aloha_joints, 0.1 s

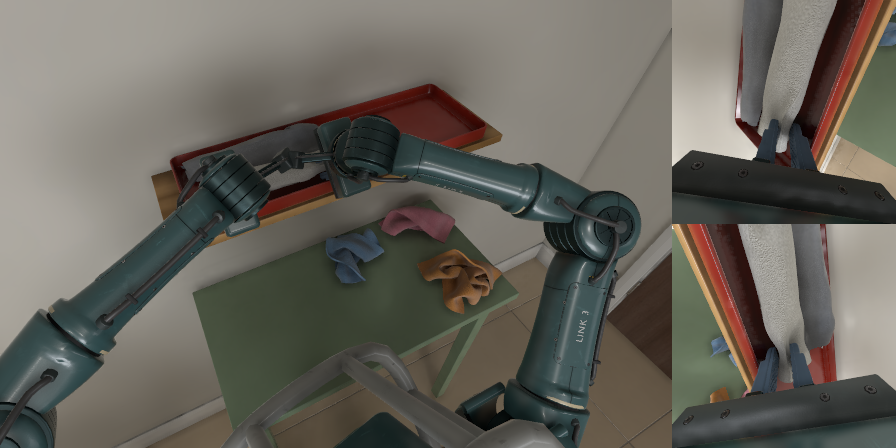R joints 143 36 -108 92 -85 76 -35, 542 -167 390, 72 0 -69, 69 1 72, 18. L joints 141 10 -106 78 98 -77 -24, 542 8 392, 72 1 -69, -69 0 -72, 17. Torso joints 251. Base. Camera 53 44 836, 60 -29 -75, -44 -90 -1
[2.468, 0.177, -1.853, 1.353, 1.718, -1.338, -0.421, 0.16, 2.499, 0.621, -1.889, 1.611, -1.480, 1.324, -0.617, 0.16, 0.251, 0.000, 0.000, 0.000]

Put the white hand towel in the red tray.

[2.468, 0.174, -1.848, 1.337, 1.721, -1.344, -0.434, 0.26, 2.498, 0.616, -1.883, 1.594, -1.473, 1.328, -0.633, 0.18, 0.251, 0.000, 0.000, 0.000]
